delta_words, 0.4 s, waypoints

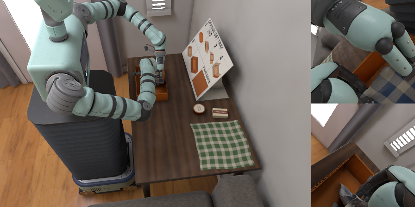R -64 969 938, 0 100 1, -10 -1 100, 1, tips 13 34 103, 18 48 104, 4 48 104. L 11 970 948, -1 100 2, -10 -2 100, 0, tips 14 -34 103, 17 -47 105, 5 -46 103. Base. Camera 1063, -1 79 61, 100 1 0

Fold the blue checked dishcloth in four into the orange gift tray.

R left 1 down 1 tipaway 0 close 1t503526486i499482491m500492496 L left 1 near 1 tipnear 1t503473486i499520490m500507496 B500500500
